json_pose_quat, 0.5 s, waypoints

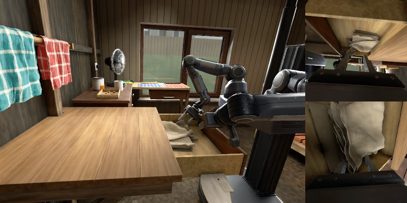R 433 -144 725, 65 -1 -76, 76 -1 65, 54. L 463 250 887, 0 -77 -64, 100 0 1, 45. Base. Camera 761 783 1156, -10 -95 -28, -99 10 4
{"right": {"position": [0.433, -0.144, 0.725], "rotation": [0.248, 0.666, 0.660, 0.243], "gripper": 0.054}, "left": {"position": [0.463, 0.250, 0.887], "rotation": [0.301, 0.643, 0.639, -0.298], "gripper": 0.045}, "base": [0.000, 0.000, 0.000]}

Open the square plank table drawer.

{"right": {"position": [0.433, -0.147, 0.725], "rotation": [0.249, 0.666, 0.660, 0.245], "gripper": 0.014}}
